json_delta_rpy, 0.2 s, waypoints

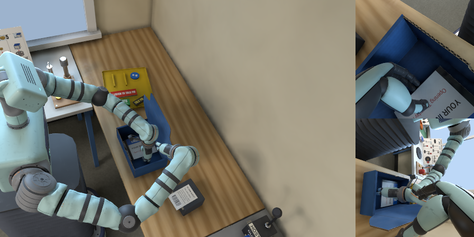R 543 -119 274, 34 33 -88, -70 72 0, 81, tips 13 -10 103, 18 89 104, 3 90 105. L 479 36 31, -9 54 -84, -11 83 55, 30, tips 13 -19 104, 18 -61 105, 4 -61 105. Base. Camera 258 -706 1376, 27 54 -80, 95 -30 12

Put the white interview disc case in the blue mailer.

{"right": {"position": {"x": -0.1, "y": 0.3, "z": 0.1}, "rotation": {"roll": -0.1, "pitch": 0.0, "yaw": 0.0}, "thumb": {"thumb_x": -0.1, "thumb_y": 0.2, "thumb_z": 0.0}, "index": {"index_x": 0.0, "index_y": -0.1, "index_z": 0.0}, "middle": {"middle_x": 0.0, "middle_y": -0.1, "middle_z": 0.0}}, "left": {"position": {"x": -2.8, "y": 9.9, "z": -1.8}, "rotation": {"roll": -2.3, "pitch": -0.7, "yaw": 0.5}, "grip": 0.50, "thumb": {"thumb_x": 0.0, "thumb_y": 6.4, "thumb_z": 0.0}, "index": {"index_x": 0.0, "index_y": -4.7, "index_z": 0.0}, "middle": {"middle_x": 0.0, "middle_y": -5.8, "middle_z": 0.0}}, "base": {"forward": 0.0, "left": 0.1, "turn_left": 0.0}}
